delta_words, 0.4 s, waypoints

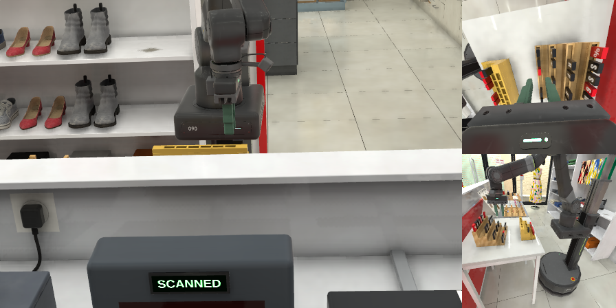R -29 539 1401, 0 100 1, -11 1 -99, 26. Base. Camera 751, -2 40 92, 100 5 0

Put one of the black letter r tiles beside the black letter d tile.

R left 8 down 56 near 102 tipnear 1 cw 1
